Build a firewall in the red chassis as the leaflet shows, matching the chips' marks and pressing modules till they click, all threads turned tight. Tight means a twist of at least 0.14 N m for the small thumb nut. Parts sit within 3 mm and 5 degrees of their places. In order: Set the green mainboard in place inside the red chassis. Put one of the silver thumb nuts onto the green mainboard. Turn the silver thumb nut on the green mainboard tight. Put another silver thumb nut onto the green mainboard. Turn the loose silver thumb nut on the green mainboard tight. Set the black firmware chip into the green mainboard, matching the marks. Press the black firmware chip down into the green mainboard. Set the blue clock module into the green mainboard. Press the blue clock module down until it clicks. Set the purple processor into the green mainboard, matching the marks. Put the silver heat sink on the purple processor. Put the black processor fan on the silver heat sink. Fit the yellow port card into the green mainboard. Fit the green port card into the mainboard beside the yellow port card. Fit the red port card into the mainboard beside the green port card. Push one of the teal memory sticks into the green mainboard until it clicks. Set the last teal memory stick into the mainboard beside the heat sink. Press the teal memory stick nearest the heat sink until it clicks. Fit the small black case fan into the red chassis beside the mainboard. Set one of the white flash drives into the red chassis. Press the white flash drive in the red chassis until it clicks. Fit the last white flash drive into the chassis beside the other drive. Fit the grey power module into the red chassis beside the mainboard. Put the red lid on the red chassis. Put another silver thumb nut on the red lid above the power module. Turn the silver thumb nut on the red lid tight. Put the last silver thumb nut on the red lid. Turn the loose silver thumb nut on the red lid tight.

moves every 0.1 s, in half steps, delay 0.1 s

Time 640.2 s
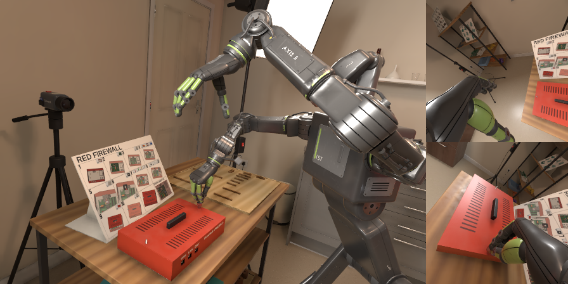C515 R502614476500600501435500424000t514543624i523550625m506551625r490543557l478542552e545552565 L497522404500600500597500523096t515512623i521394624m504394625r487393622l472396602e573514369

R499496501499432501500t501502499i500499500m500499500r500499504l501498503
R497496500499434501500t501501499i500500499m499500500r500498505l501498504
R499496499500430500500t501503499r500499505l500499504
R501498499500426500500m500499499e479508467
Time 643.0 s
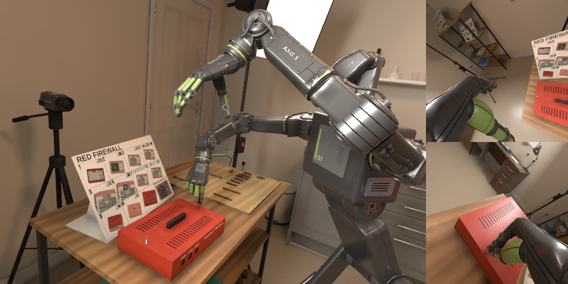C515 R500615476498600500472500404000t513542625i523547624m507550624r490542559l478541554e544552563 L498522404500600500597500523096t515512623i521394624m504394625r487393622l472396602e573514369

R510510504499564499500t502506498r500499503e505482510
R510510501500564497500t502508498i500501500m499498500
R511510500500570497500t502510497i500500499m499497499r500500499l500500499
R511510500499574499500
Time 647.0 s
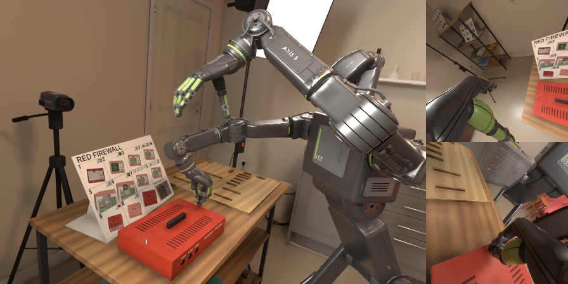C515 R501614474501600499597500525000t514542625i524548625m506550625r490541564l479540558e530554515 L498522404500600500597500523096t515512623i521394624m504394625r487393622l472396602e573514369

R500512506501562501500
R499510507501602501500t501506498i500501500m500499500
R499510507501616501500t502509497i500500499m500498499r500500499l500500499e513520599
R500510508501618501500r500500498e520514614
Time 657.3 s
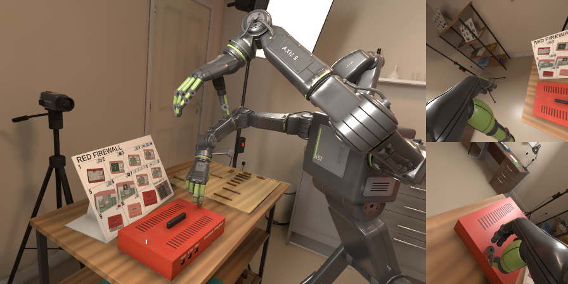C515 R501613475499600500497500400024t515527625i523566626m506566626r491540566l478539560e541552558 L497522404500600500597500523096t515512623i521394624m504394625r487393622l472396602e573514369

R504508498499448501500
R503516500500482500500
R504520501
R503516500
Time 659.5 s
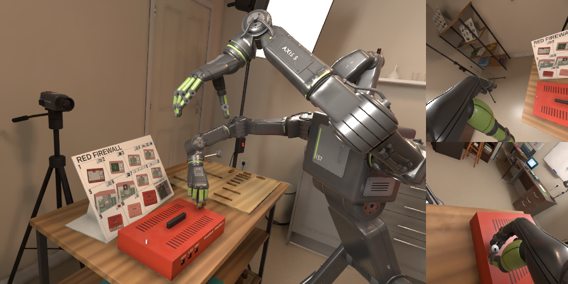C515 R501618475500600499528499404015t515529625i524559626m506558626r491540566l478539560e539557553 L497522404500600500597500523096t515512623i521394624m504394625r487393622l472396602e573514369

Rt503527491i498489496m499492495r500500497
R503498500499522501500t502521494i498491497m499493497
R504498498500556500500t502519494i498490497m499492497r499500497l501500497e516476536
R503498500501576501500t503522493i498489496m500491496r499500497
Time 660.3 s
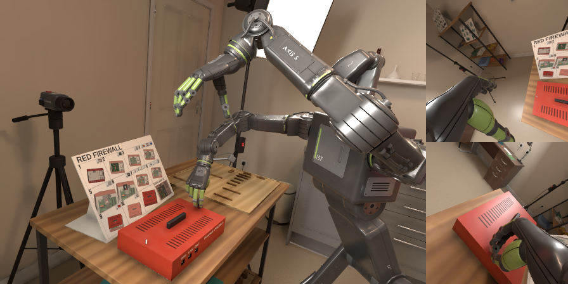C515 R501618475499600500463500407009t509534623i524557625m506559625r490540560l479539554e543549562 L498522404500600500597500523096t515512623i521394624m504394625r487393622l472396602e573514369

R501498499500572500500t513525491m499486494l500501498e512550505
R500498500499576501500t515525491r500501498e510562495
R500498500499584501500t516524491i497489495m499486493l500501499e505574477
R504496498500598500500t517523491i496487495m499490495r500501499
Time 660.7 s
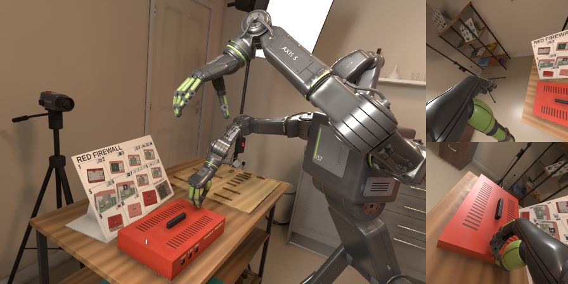C515 R500618476499600499421499438006t507536623i525558625m506556624r490541557l479540552e546562562 L497522404500600500597500523096t515512623i521394624m504394625r487393622l472396602e573514369

R507496495500586500500i496484494m500494497r500501499l500501499
R507496490500544503500t509522491i497485494m500495498l500501499
hold
hold
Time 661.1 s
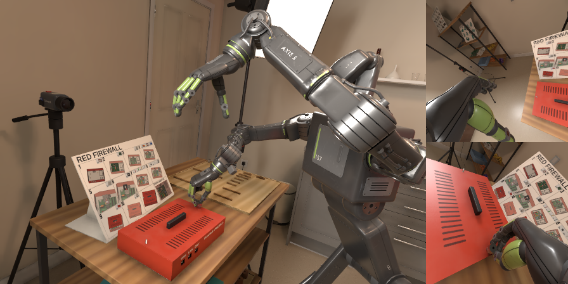C515 R500618477498600500402498482000t507540622i524558625m506550622r490542556l478541551e544567556 L497522405500600500597500523096t515512623i521394624m504394625r487393622l472396602e573514369

Rt510521492i497486495r499501500
R508494491500498497500t510518494i497488496m500496499l500500501
Rt509506498i498496498m500504500r500499502
R508496488500472497500t508492502i499504499m500511502r500498506l501498505
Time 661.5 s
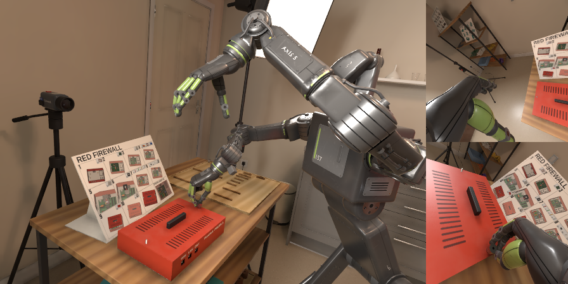C515 R500618477499600500402499482000t507541622i525559626m506552623r490543557l478542551e544567556 L497522405500600500597500523096t515512623i521394624m504394625r487393622l472396602e573514369

R508498488501428499500t508487503i499507500m500514503l501498508
R508498491501406499500t510486503i500507500e512456541
R505496494500410500500t510490501i499506500m500505501r500500502e505454529
R501496499499420499500t504496500i499502500r500500502
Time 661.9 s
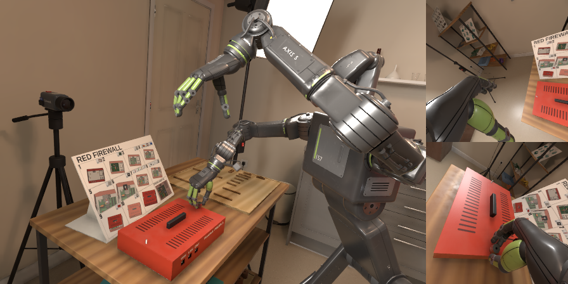C515 R501618475499600501427500431024t516527625i524566625m506566626r490541562l478540559e546560563 L498522404500600500597500523096t515512623i521394624m504394625r487393622l472396602e573514369

R500498500499426499500t499500500r500500502
R499498501500428500500t498502500i500499500r500500502
R500496500500428500500r500500502
R501496499497442500500
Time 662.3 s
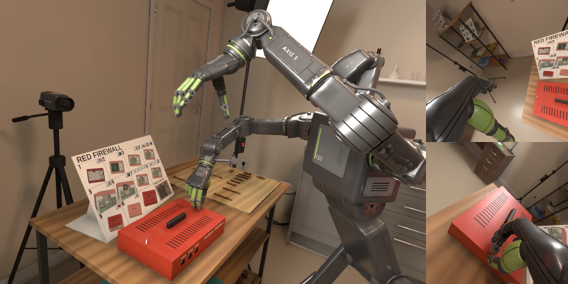C515 R501618475500600501474501403024t516527624i523566625m506566625r490541565l478540559e544557562 L497522404500600500597500523096t515512623i521394624m504394625r487393622l472396602e573514369

R503496497497468500500r500499501
hold
Rl500499500
hold
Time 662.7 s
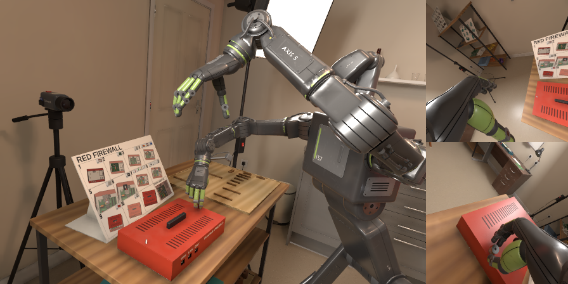C515 R501618475500600499488499401024t516527624i523566625m506566625r490540566l478539559e544558561 L497522404500600500597500523096t515512623i521394624m504394625r487393622l472396602e573514369

Rt499505500i500496500m500495500
hold
Rt500505500i500496500m500495500
Rt500500499i500495500m500495500
Rm500495500
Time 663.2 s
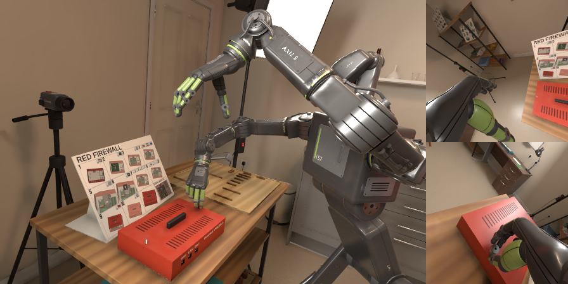C515 R501618475500600499488499401016t515531625i524562625m506561625r490540566l478539559e544558561 L497522404500600500597500523096t515512623i521394624m504394625r487393622l472396602e573514369

Rt500499500i500495500m500500499
Rt500504499i500499499m500498498
Rt501515496i499496498m500494497r500501498l501501498
Rt502520494i499494497m500491497r500500497
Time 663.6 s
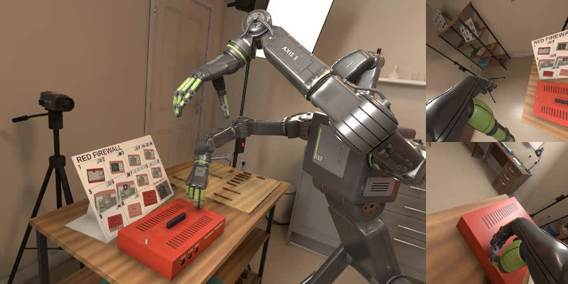C515 R501618475500600499488499401014t515531624i524559625m506559625r490540565l478539559e544558561 L497522404500600500597500523096t515512623i521394624m504394625r487393622l472396602e573514369

Ri499493498l501501497
R503496500500514500500t502516495r500500497
R503498500500542500500m499491496r500500497l501500498
R503498500501562501500i498492497l500500498e511500515
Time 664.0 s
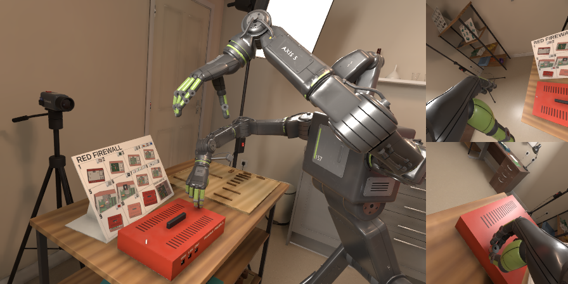C515 R501618475500600500474499403012t514532624i524559625m507559625r490540562l479540556e545557563 L497522404500600500597500523096t515512623i521394624m504394625r487393622l472396602e573514369

R503498500501570501500t503517494r500500497l500500498e515526511
R501498499500578500500t506517494l500500498e515554498
R500498500500582500500t507519494i498492497m499489495r500501497l500501498e513570482
R500496500500590500500t508517495i498493498l500501498e511580467
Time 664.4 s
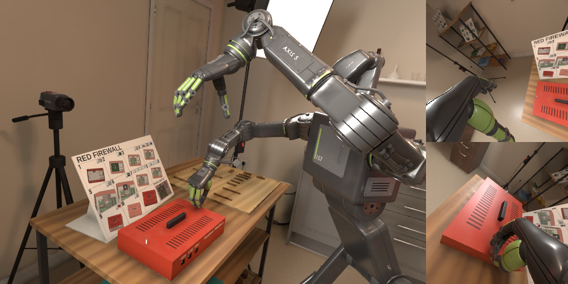C515 R501618475500600500427500432011t511533623i524558625m506559625r490540559l479540553e548567563 L498522404500600500597500523096t515512623i521394624m504394625r487393622l472396602e573514369

R500496500500602500500t509519493i498492497m500488494r500501498l500501498
R499496501500588503500t511521492i498490496m500487494r500501498
R503496497500544503500t512522492i497487495m500491496l500501499
Rm499493497r500501499
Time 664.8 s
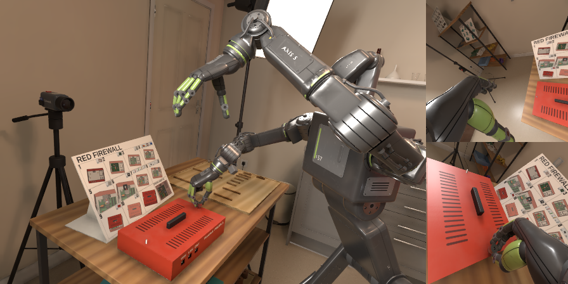C515 R500618477499600500402499482005t510535623i525560625m506551622r490541556l478541551e548577555 L497522405500600500597500523096t515512623i521394624m504394625r487393622l472396602e573514369

Ri497486494m500498499r499502499
hold
Rt507510497i498492498m500499500r500501500
Rt499500500i499500500m500499500r501499500
R504496493501472499500t500498500i499502500m500502500
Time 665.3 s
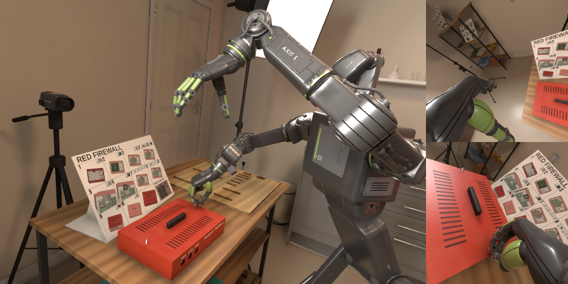C515 R501618476499600500402499483006t510535623i524561626m506552623r490543556l478542551e548577555 L497522405500600500597500523096t515512623i521394624m504394625r487393622l472396602e573514369

R504498493501428499500t500496500i500504500m500504500r500499500
R504498493500404500500t503494500i500505500m500511501r500499502l500499501e508456545
R505498494499406499500t504494501i500505500m501515503r500498506l501498505e500452533
R505496494499414499500t504496501i500502500m501515503r500499505l500499503
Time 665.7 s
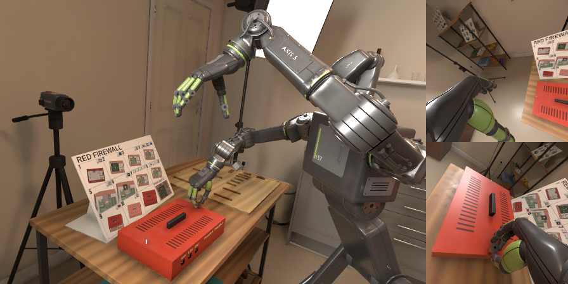C515 R501619476500600501428501430019t511529623i524566626m506561624r491541558l478541552e549569562 L497522405500600500597500523096t515512623i521394624m504394625r487393622l472396602e573514369

R501496499499418499500t503499501m501511502l501498504
R500496500500420500500m500502501r500500502l501498503
R500496500497426500500m500497500
R501496499497454500500t501500500r500500502l500500502
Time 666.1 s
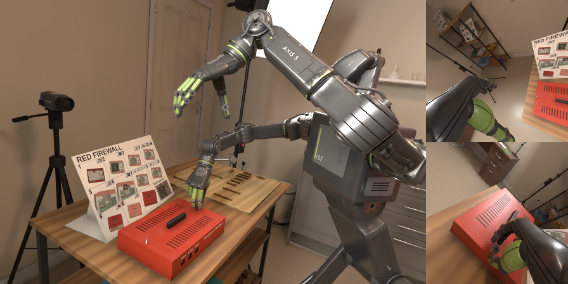C515 R501618475500600500479500402025t514528624i524566626m506569626r491540562l479538557e547566561 L497522404500600500597500523096t515512623i521394624m504394625r487393622l472396602e573514369

Rr499500502
Rl500500501
R503498500500500500500r500500502l500500502
Rr500500502
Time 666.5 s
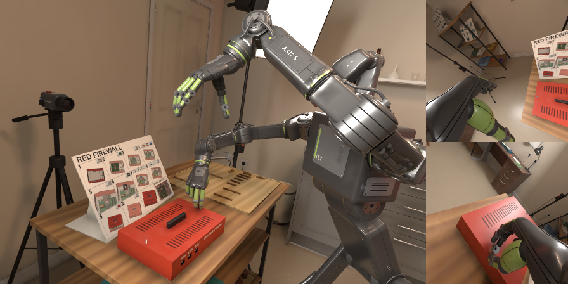C515 R501618475500600500487500401023t515528624i524566626m506566625r490540564l479538559e546566560 L497522404500600500597500523096t515512623i521394624m504394625r487393622l472396602e573514369

hold
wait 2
Rt500504500i500494500m500495500
hold
Rt500504500i499494500m500495500
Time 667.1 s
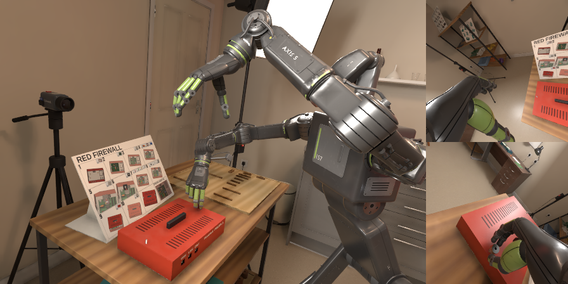C515 R501618475500600500486500401019t515530624i524564626m506564625r490540566l478539560e546566560 L497522404500600500597500523096t515512623i521394624m504394625r487393622l472396602e573514369

Rt500499500i499494500m500495500
Ri500494500m500495500
Rt500502499i500498499m500499499
Rt501512497i499496498m500497498r500500499l500501499
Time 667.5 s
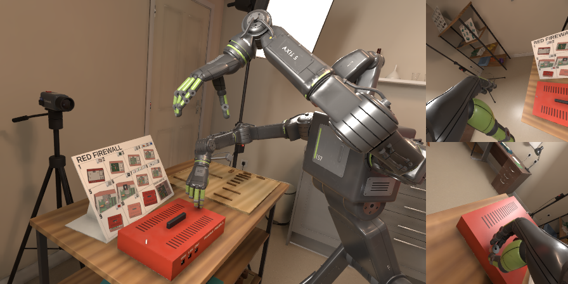C515 R501618475500600499487499401015t515529624i524558626m506559626r490540566l478539560e546566560 L497522404500600500597500523096t515512623i521394624m504394625r487393622l472396602e573514369

Rt502522493i498492496m499493496r500500497l501500497
Rt503527490i498488495m499489495
Rt503524491r500500497l501501497
R501496499500518500500t503520493i497489496m500490496r500500497l501501497
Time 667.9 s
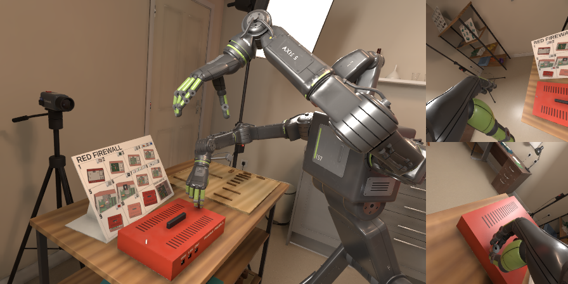C515 R501618475500600500486500401011t515533624i525559625m506559625r490540563l479539557e546566560 L497522405500600500597500523096t515512623i521394624m504394625r487393622l472396602e573514369

R501496499501550501500t502516495i497491497m500493497
R503498497501572501500r500500497l500500498e518522513
R501498499501584501500t504517495r500501497l500500498e525558499
R500496500500590500500t507519494i498491497m500492496l500500498e526580478
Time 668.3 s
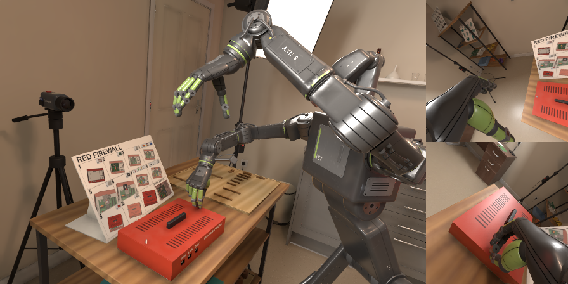C515 R501618475500600501450500413011t511533624i524558625m506560625r490540560l479540554e550572562 L498522404500600500597500523096t515512623i521394624m504394625r487393622l472396602e573514369

R496496502499598501500t508520493m500490495r500501497l500501498
R497498503500606503500t509521492i498491496m499488494
R499496501500592503500t511523491i497489495m499488494r500501498l500501499
R500496500501550501500t513523491i497487495l500501499
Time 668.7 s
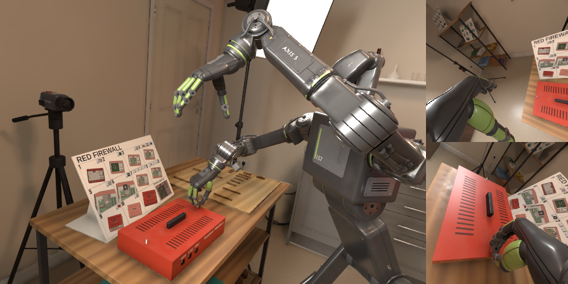C515 R501618476500600500405500469009t509534623i524558625m506557624r490541557l478541552e551584554 L497522404500600500597500523096t515512623i521394624m504394625r487393622l472396602e573514369

R501496499501514501500t514523491m500493497r499501499
R503496497i497486494r499502499
Rt514523491i496484494m500498500
Rt507513496i498491497r500501500
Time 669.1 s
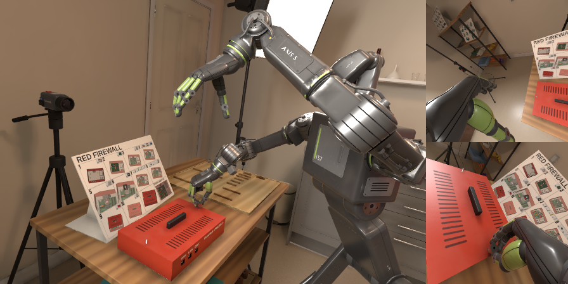C515 R500618477499600500402499482005t510535623i525560626m505552622r490543556l478542551e551585552 L497522405500600500597500523096t515512623i521394624m504394625r487393622l472396602e573514369

Rt500501500i500499500m500501500r500499500
R504496493501476499500t499498500i501501500m500502500
R504498493501434499500t500496500i500504500m500505500r500499500
R504498493500404497500t502494500i500506499m500508501r500499502l500499501
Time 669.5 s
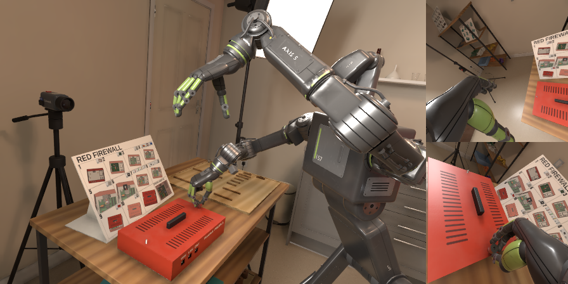C515 R500618476500600501408500462011t509532623i525562626m505554622r490542556l478542551e552582556 L497522404500600500597500523096t515512623i521394624m504394625r487393622l472396602e573514369

R505498494499400499500t504494500i499506499m501511502r500499504l501498503
R503496497497408500500t505497501i499503500m501511503l501498506
R500496500499410501500m501507502r500499507l500500504
R500498500500410500500i500499500m500502501r500499505l500500502
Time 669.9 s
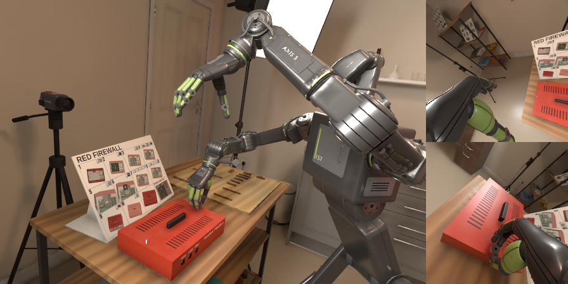C515 R501618475500600501456501410025t514527624i524567626m506567625r490541561l478540556e551575561 L498522404500600500597500523096t515512623i521394624m504394625r487393622l472396602e573514369

R501496499499428499500m500499500r500499505l500500502
R504496498497462500500t501500500r500500502
Rr500500502
Rl500500502
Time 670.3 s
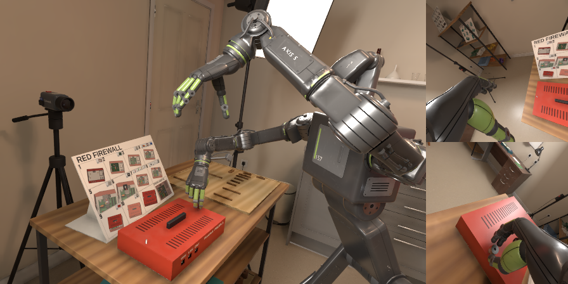C515 R501618475499600500488499401023t515528624i524566625m506566625r490540565l478540558e548574558 L497522404500600500597500523096t515512623i521394624m504394625r487393622l472396602e573514369

hold
Rl501500501
hold
R500500500
hold
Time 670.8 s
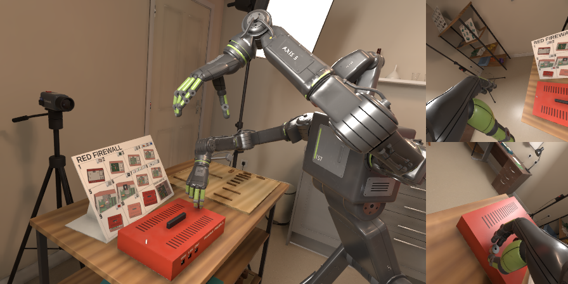C515 R501618475499600500487499401023t515528624i524566625m506566625r490540566l479540559e548574558 L497522404500600500597500523096t515512623i521394624m504394625r487393622l472396602e573514369

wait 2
Rt500504500i500496500m500496500
hold
Rt500504500i500496500m500496500
Rt500504500i500495500m500496500
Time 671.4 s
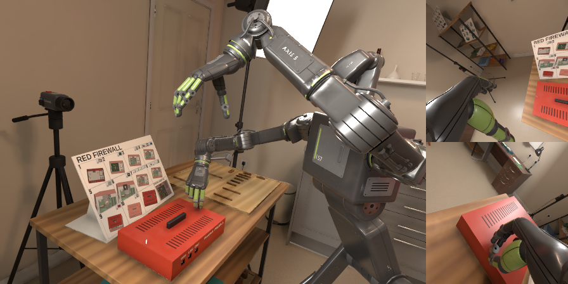C515 R501618475499600500487499401017t515530624i524562625m506563625r490540566l479540559e548574558 L497522404500600500597500523096t515512623i521394624m504394625r487393622l472396602e573514369

Rt500499500m500496500
Ri500499500m500496500
Rt500504499i499498499m500499499
Rt501514497i498493498m500495498r500500498l500500499
Rt502520494i498490497m500493496r500500497l500500497
